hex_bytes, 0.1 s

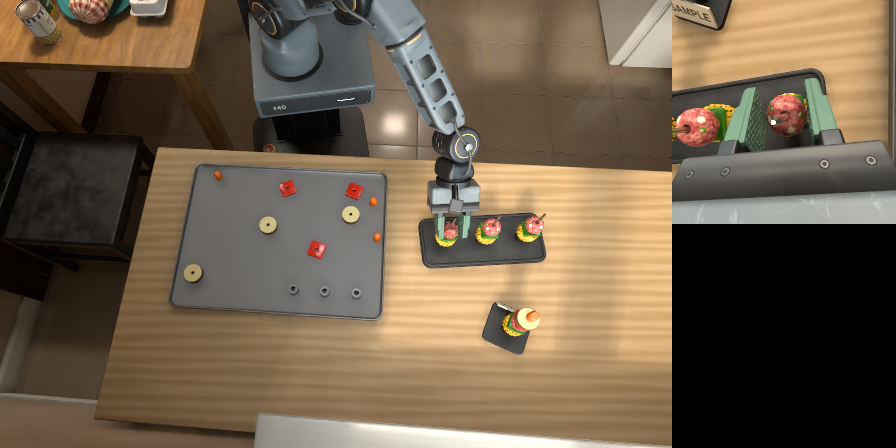R 208 921 328, 3 70 -71, -100 0 -4, 38. Camera 1865, -3 94 35, 100 4 0

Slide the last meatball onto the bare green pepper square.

800800800800800800795
